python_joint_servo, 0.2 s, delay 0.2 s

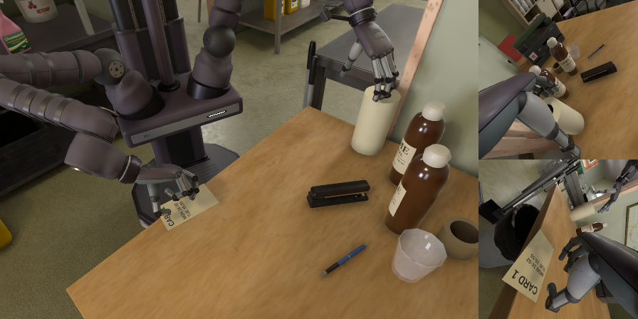R joints 63 51 78 119 -40 34 -78, 577 -144 40, 43 18 -89, -16 98 12, 32, tips 15 9 125, 15 76 127, 7 35 80, -9 32 71, -22 32 63. L joints 8 0 -2 109 -19 32 -4, 547 398 212, 0 0 -100, -100 0 0, 114, tips 15 24 137, 21 -109 141, 4 -109 140, -13 -110 136, -28 -111 118. Torso joints 380. Camera 1076 -193 648, -66 29 -69, 43 90 -5
right.servo_j([1.105, 0.888, 1.365, 2.082, -0.706, 0.590, -1.356])
right.gripper.move(0.032)
right.move_thumb(0.015, 0.009, 0.125)
right.move_index(0.015, 0.076, 0.127)
right.move_middle(0.007, 0.035, 0.080)
right.move_ring(-0.009, 0.032, 0.071)
right.move_little(-0.022, 0.032, 0.063)
left.servo_j([0.140, 0.004, -0.027, 1.896, -0.324, 0.561, -0.070])
left.gripper.move(0.114)
left.move_thumb(0.015, 0.024, 0.137)
left.move_index(0.021, -0.109, 0.141)
left.move_middle(0.004, -0.109, 0.140)
left.move_ring(-0.013, -0.110, 0.136)
left.move_little(-0.028, -0.111, 0.118)
torso.move(0.380)

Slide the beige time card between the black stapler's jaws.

right.servo_j([1.227, 1.042, 1.485, 1.990, -0.556, 0.791, -1.448])
right.gripper.move(0.021)
right.move_thumb(0.015, 0.015, 0.122)
right.move_index(0.015, 0.068, 0.123)
left.servo_j([0.140, 0.004, -0.027, 1.896, -0.326, 0.560, -0.069])
